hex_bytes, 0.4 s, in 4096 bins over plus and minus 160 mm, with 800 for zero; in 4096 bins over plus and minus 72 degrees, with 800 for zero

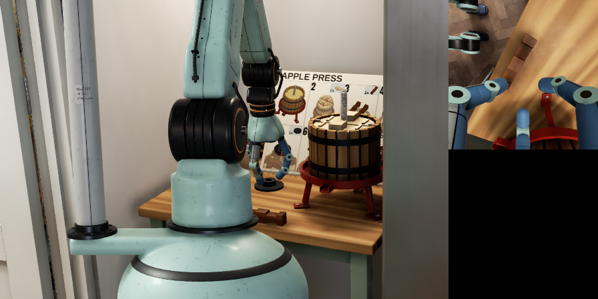R 65 590 1679, 1 100 1, 48 -1 88, 45, tips 0 -31 146, 26 15 146, -27 15 146. Base. Camera 1423, -2 30 95, 100 6 0

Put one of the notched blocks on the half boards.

83D77696A8027F97FCAF9800800800800800800800800800800800800
